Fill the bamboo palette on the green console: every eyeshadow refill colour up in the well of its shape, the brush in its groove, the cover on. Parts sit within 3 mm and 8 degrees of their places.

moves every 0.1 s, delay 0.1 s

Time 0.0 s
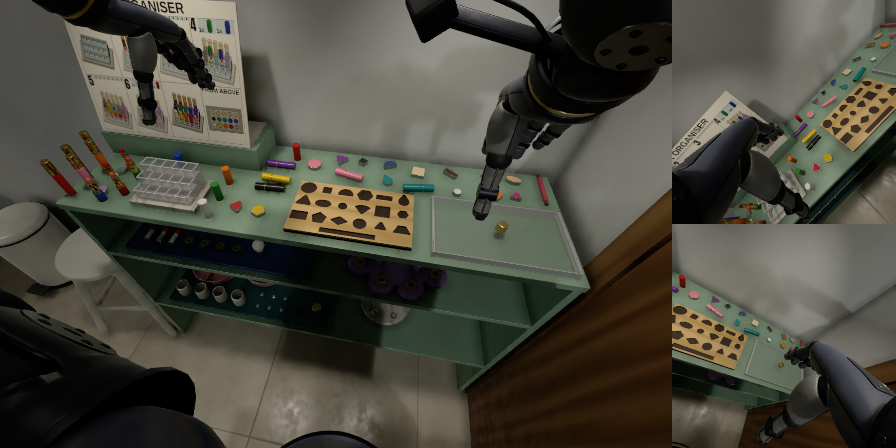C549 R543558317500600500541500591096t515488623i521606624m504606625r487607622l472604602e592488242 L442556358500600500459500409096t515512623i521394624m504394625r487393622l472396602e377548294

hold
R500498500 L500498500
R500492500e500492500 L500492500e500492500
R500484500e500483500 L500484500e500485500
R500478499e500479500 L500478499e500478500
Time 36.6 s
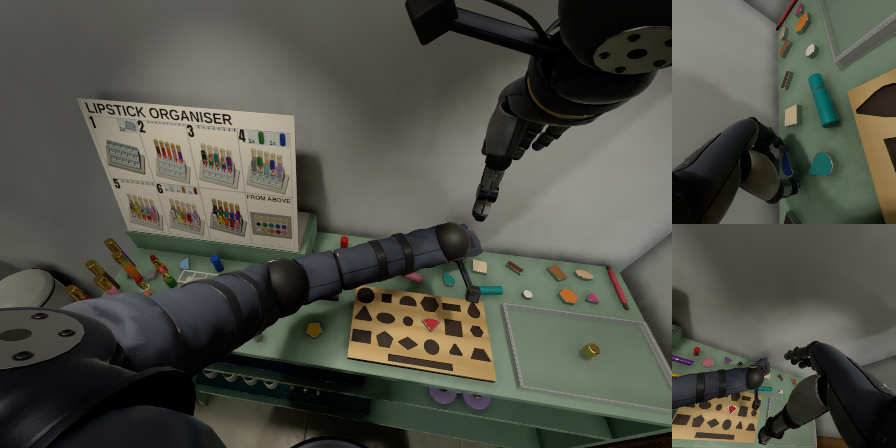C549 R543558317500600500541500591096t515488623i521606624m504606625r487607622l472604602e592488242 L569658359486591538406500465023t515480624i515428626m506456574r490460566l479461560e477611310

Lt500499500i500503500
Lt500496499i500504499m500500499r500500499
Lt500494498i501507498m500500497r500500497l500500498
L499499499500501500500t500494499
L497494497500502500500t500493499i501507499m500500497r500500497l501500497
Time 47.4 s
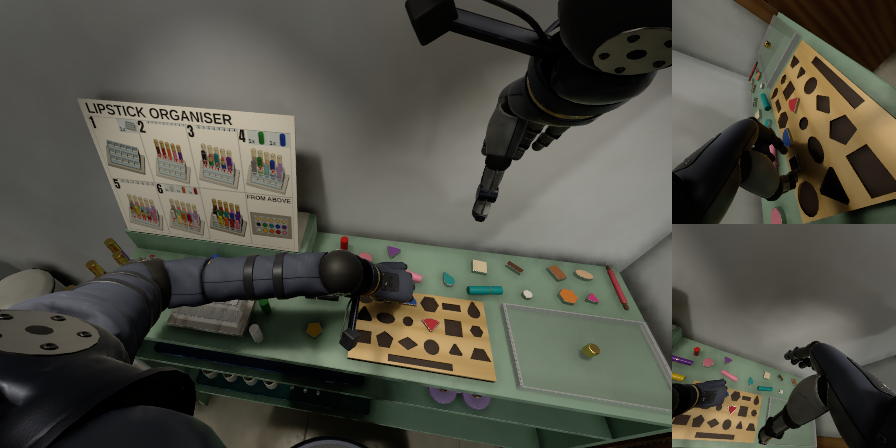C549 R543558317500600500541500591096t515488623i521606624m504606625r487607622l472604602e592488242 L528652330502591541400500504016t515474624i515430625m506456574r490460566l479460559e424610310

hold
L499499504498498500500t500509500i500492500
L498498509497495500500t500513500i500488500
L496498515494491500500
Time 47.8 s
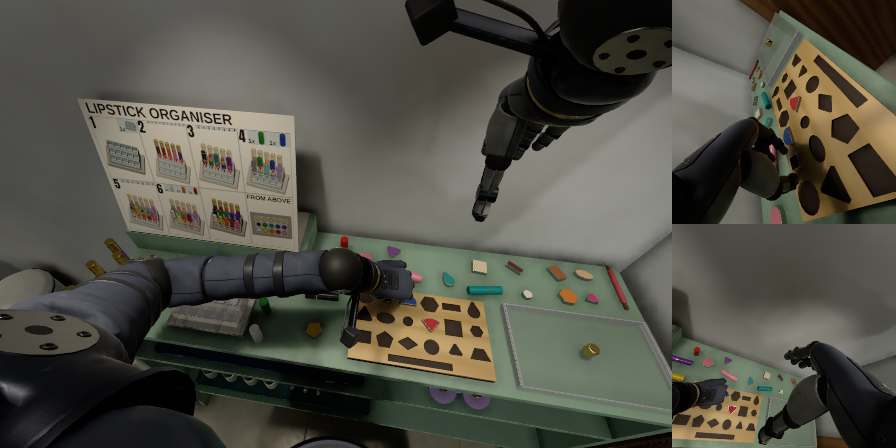C549 R543558317500600500541500591096t515488623i521606624m504606625r487607622l472604602e592488242 L527652331501592539400500502022t515478625i515428626m506456574r490460566l479461560e424610311

L494498520492487499500
L492499523491485499500
L491500524490484499500
L492500525490484498500
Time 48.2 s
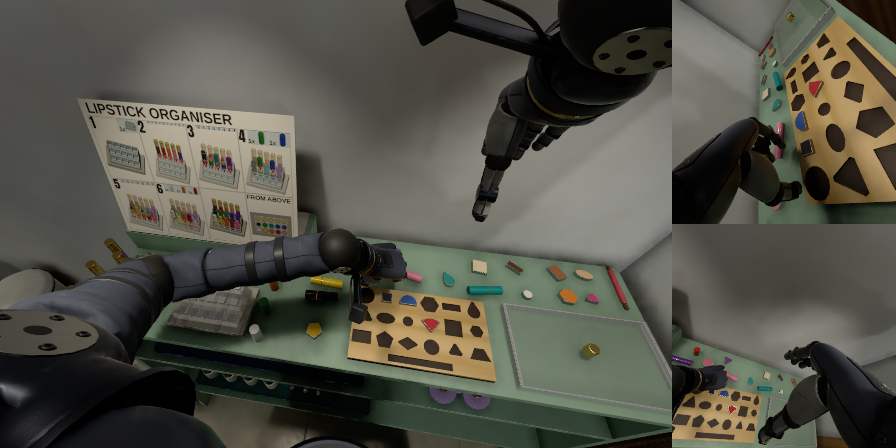C549 R543558317500600500541500591096t515488623i521606624m504606625r487607622l472604602e592488242 L524652340495596527402500482034t515487625i515420626m506456574r490460566l479461560e424609311

L492500525491484497500
L491500525491484497500
L491502524491485497500
L491503523492486496500
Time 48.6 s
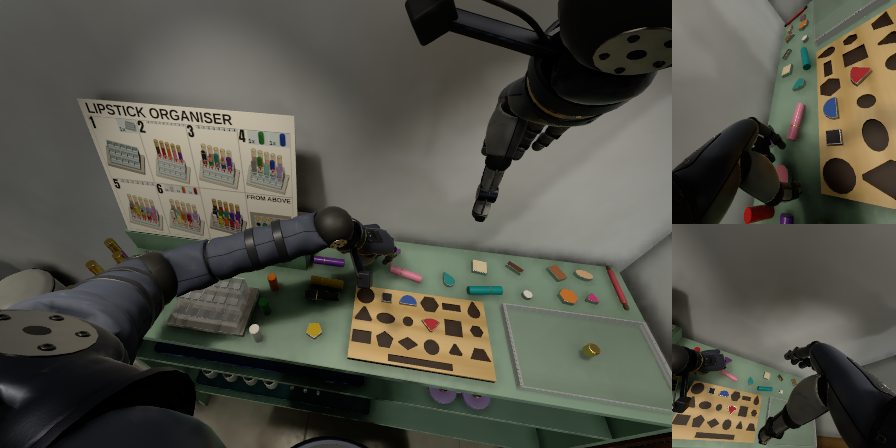C549 R543558317500600500541500591096t515488623i521606624m504606625r487607622l472604602e592488242 L520652350495599511409500459034t515487625i515420626m506456574r490460566l479461560e424609312

L492504521493487496500
L494505515495490497500
L496506509497493498500
L498504505
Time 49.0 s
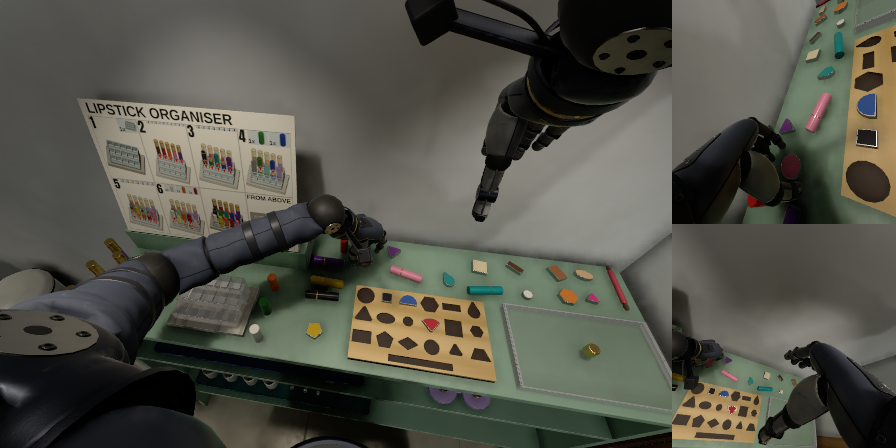C549 R543558317500600500541500591096t515488623i521606624m504606625r487607622l472604602e592488242 L518654358499600501417500444034t515487625i515420626m506456574r490460566l479461560e425609312

hold
L501499500500500500500
hold
L500501499t500494500i500504500
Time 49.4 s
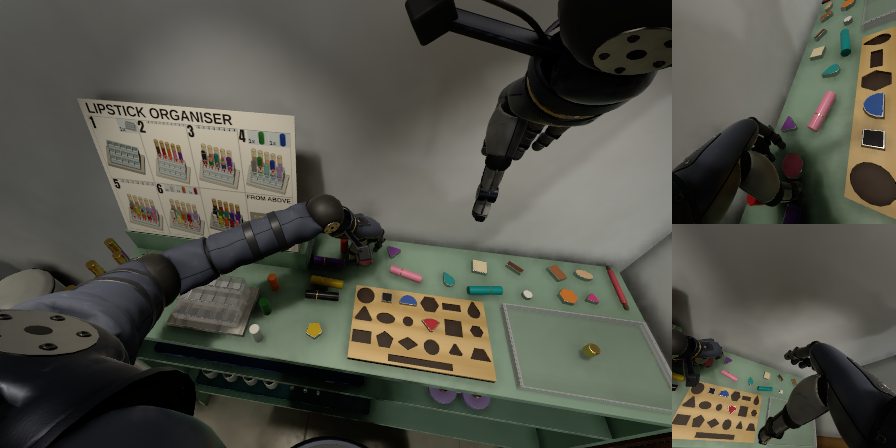C549 R543558317500600500541500591096t515488623i521606624m504606625r487607622l472604602e592488242 L517655359500600500418500442034t515487625i515420626m506456574r490460566l479461560e425610312

L500506499t500493500i500505500
L501511499i500505500
L501508500500501500500t500495500i500506500
Lt500496500i500506500
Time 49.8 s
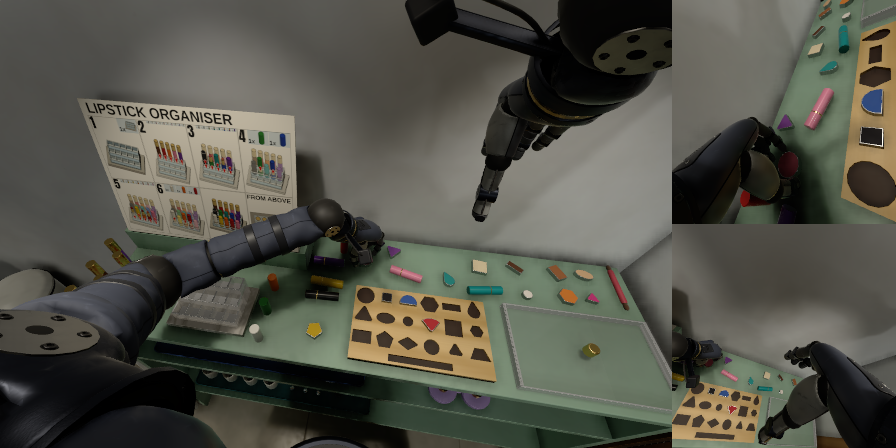C549 R543558317500600500541500591096t515488623i521606624m504606625r487607622l472604602e592488242 L518658358499600500418499442026t515481625i515425626m506456574r490460566l479461560e425610311

Lt500496500i500506500
Lt500499500i500501500
Lt500496499i500505499l500500499
Lt500493498i500507498m500500497r500500497l501500497
hold
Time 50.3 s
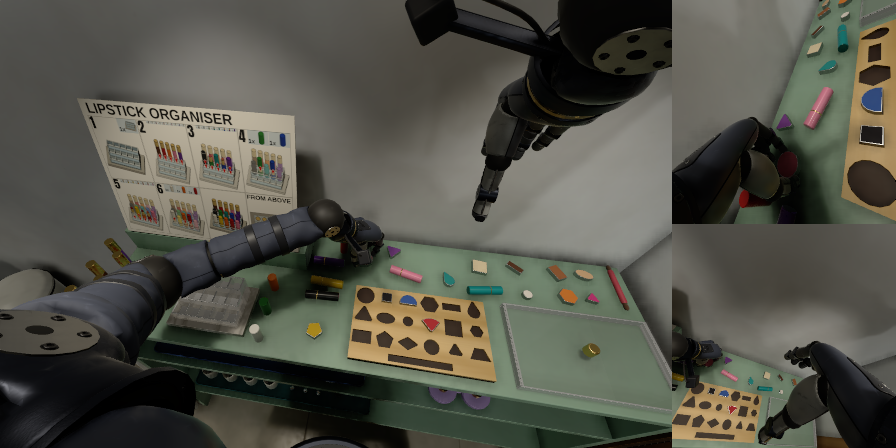C549 R543558317500600500541500591096t515488623i521606624m504606625r487607622l472604602e592488242 L518658358500600500418500443022t515479625i515428626m506456574r490460566l479461560e425610311

Lt500492499i501508499m500500497r500500497
L500499499m500500497r500500497l500500497
L500493495m500500497
L499487488500502500500m500500497r500500497
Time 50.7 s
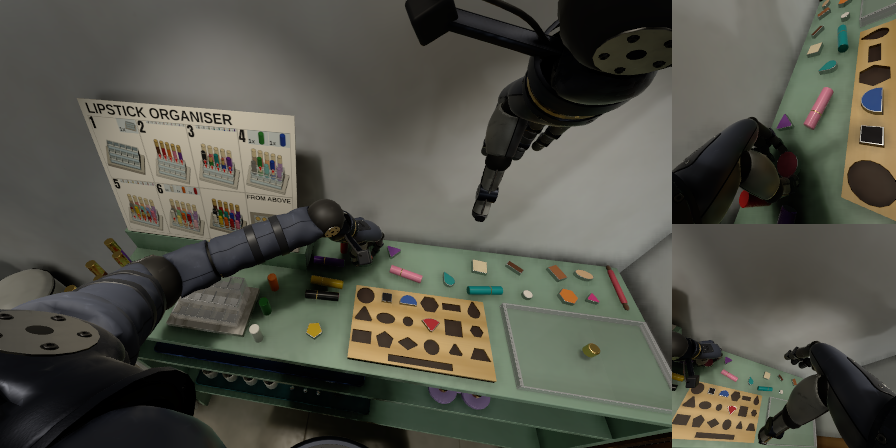C549 R543558317500600500541500591096t515488623i521606624m504606625r487607622l472604602e592488242 L518658358500600500418500443021t515478624i515429626m507456570r491460562l479461556e425610311

L499488474500505500500m500500497r499499498l500499499
L498491460500508500500
L497495454500509500500
L498498457500508500500m500500499r500499499l500499499
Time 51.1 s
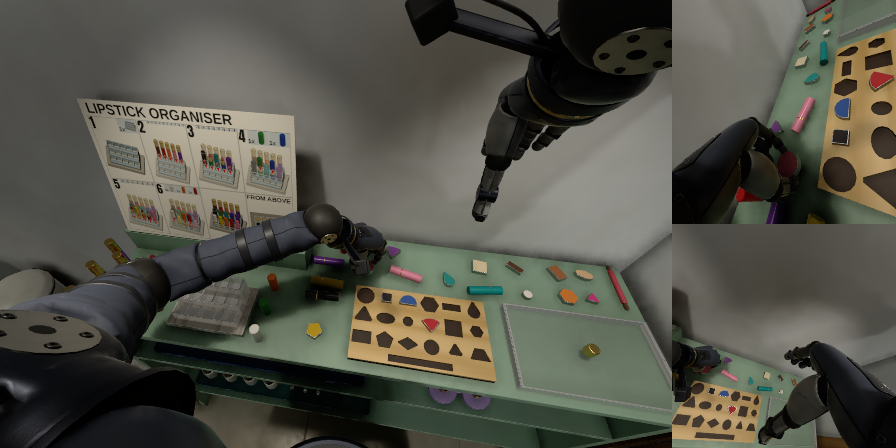C549 R543558317500600500541500591096t515488623i521606624m504606625r487607622l472604602e592488242 L517653347500600500414500449021t515478625i515429626m507456566r490459559l479460554e421610309

L499501468499506500500
L499503481499504500500
L499502491
hold
